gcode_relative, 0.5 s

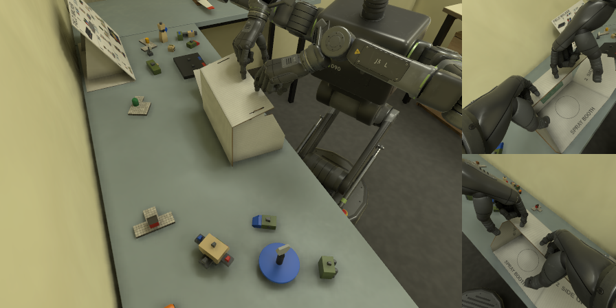R 356 -192 208, 0 28 -96, 100 -6 -1, 57, tips 15 -2 124, 15 96 125, 6 44 74, -10 40 66, -22 39 60. L 410 -95 208, -1 -29 -96, -67 71 -21, 33, tips 15 -13 124, 15 -80 125, 6 -44 74, -10 -40 66, -21 -39 60. Base. Camera 998 301 714, -49 -45 -74, -68 74 0

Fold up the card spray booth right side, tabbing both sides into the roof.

T1 G91 G1 X-3.3 Y-24.0 Z31.5 A0.4 B-0.5 C-3.2 S43.9
T1 M100 (thumb) 0.1 10.4 0.1
T1 M100 (index) 0.3 -8.8 -0.5
T2 G91 G1 X0.0 Y0.0 Z0.0 A0.0 B0.0 C0.0 S33.5
